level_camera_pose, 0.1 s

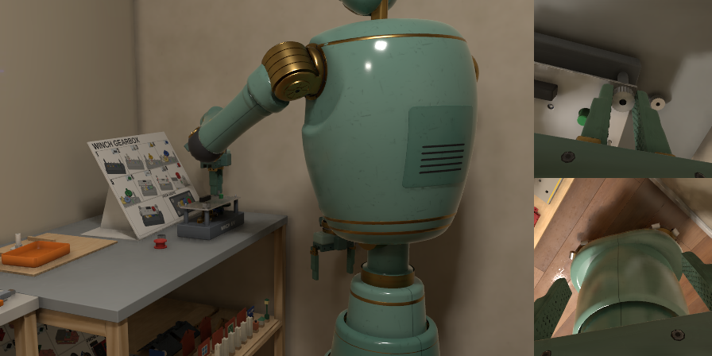R 190 519 1568, 0 100 0, 88 0 47, 110. L -155 299 1691, 0 100 0, 38 0 93, 21. Base. Camera 1202, 0 15 99, 100 0 0
R547630642500600500588500547110 L461575673500600500538500593021 B500500500

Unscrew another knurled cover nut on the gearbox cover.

L461575673500600500486500599000
